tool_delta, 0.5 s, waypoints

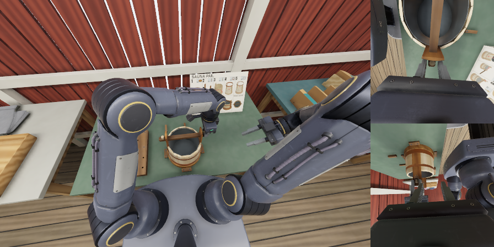R 278 497 264, -82 57 -11, 13 0 -99, 45. L 103 547 331, 0 100 0, -13 0 99, 28. Base. Camera 771, 0 82 57, 100 0 0

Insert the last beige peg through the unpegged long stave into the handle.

R500500500 L506501462500500501500 B500500500
